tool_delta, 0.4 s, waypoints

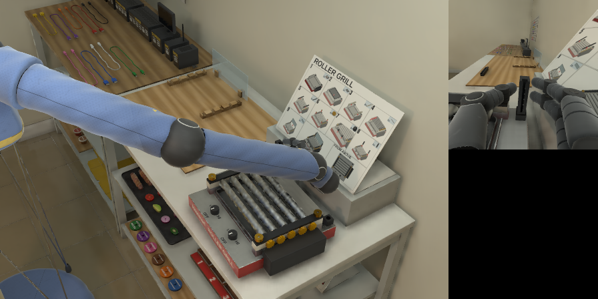R 195 1119 1383, -43 23 87, 89 -2 45, 26, tips 0 -24 177, 15 25 178, -15 24 178. Base. Camera 2160, 0 63 78, 100 0 0

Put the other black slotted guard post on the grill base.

R502500499501500500508t500495500i500502500m500504500 B500500500
